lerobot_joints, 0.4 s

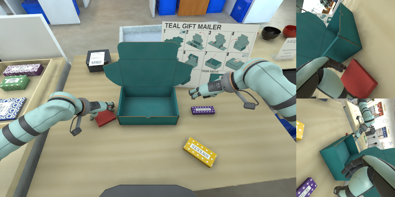R joints 35 57 -20 115 104 -81 -30, 477 -200 122, 38 0 -93, 0 100 0, 30, tips 12 18 105, 18 61 105, 3 61 105. L joints 28 56 -33 119 67 -69 9, 457 198 25, 21 14 -97, -53 85 1, 81, tips 13 11 103, 17 -85 105, 3 -89 106. Torso joints 231. Base. Head 0 45. Camera 146 0 547, 60 0 -80, 0 -100 0
{"right_j1.pos": 35.1, "right_j2.pos": 57.3, "right_j3.pos": -20.1, "right_j4.pos": 114.9, "right_j5.pos": 104.2, "right_j6.pos": -80.7, "right_j7.pos": -30.5, "right_grip.pos": 37, "right_thumb_x.pos": 12.4, "right_thumb_y.pos": 17.9, "right_thumb_z.pos": 104.7, "right_index_x.pos": 18.0, "right_index_y.pos": 60.7, "right_index_z.pos": 105.2, "right_middle_x.pos": 3.2, "right_middle_y.pos": 60.8, "right_middle_z.pos": 105.4, "left_j1.pos": 27.8, "left_j2.pos": 55.6, "left_j3.pos": -32.6, "left_j4.pos": 119.3, "left_j5.pos": 67.5, "left_j6.pos": -68.8, "left_j7.pos": 8.8, "left_grip.pos": 100, "left_thumb_x.pos": 13.0, "left_thumb_y.pos": 10.7, "left_thumb_z.pos": 103.2, "left_index_x.pos": 17.5, "left_index_y.pos": -85.3, "left_index_z.pos": 105.4, "left_middle_x.pos": 3.0, "left_middle_y.pos": -89.0, "left_middle_z.pos": 105.8, "t1.pos": 230.6, "forward.pos": 0.0, "left.pos": 0.0, "turn_left.pos": 0.0, "pan.pos": 0.0, "tilt.pos": 44.7}

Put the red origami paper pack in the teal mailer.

{"right_j1.pos": 35.1, "right_j2.pos": 57.3, "right_j3.pos": -20.1, "right_j4.pos": 114.9, "right_j5.pos": 104.2, "right_j6.pos": -80.7, "right_j7.pos": -30.5, "right_grip.pos": 38, "right_thumb_x.pos": 12.4, "right_thumb_y.pos": 17.7, "right_thumb_z.pos": 104.7, "right_index_x.pos": 18.0, "right_index_y.pos": 60.8, "right_index_z.pos": 105.2, "right_middle_x.pos": 3.2, "right_middle_y.pos": 60.8, "right_middle_z.pos": 105.4, "left_j1.pos": 27.0, "left_j2.pos": 54.8, "left_j3.pos": -33.1, "left_j4.pos": 118.4, "left_j5.pos": 66.0, "left_j6.pos": -67.5, "left_j7.pos": 7.6, "left_grip.pos": 100, "left_thumb_x.pos": 13.1, "left_thumb_y.pos": 10.8, "left_thumb_z.pos": 103.3, "left_index_x.pos": 17.6, "left_index_y.pos": -88.7, "left_index_z.pos": 104.7, "left_middle_x.pos": 3.0, "left_middle_y.pos": -89.2, "left_middle_z.pos": 105.8, "t1.pos": 230.6, "forward.pos": 0.0, "left.pos": 0.0, "turn_left.pos": 0.0, "pan.pos": 0.0, "tilt.pos": 44.7}
